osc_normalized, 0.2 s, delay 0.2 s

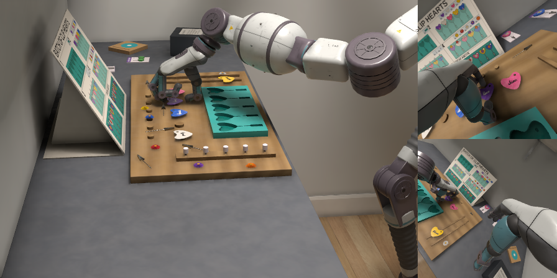R 537 -547 283, 0 0 -100, 100 0 0, 119, tips 21 -14 152, 30 130 154, 6 130 155. L 773 -275 22, 2 -1 -100, -93 38 -3, 29, tips 24 -24 133, 24 -92 135, 8 -55 93. Camera 1542 1374 696, -43 -81 -40, -88 47 0

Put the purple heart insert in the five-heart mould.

[0.000, 0.000, 0.000, 0.000, 0.000, 0.000, -1.00, 0.000, 0.000, 0.000, 0.000, 0.000, 0.000, 0.000, 0.000, 0.000, 0.000, 0.000, 0.000, 0.000, 0.000, 0.000, 0.68, 0.005, -0.017, 0.000, 0.009, 0.022, 0.000, 0.000, 0.000, 0.000]
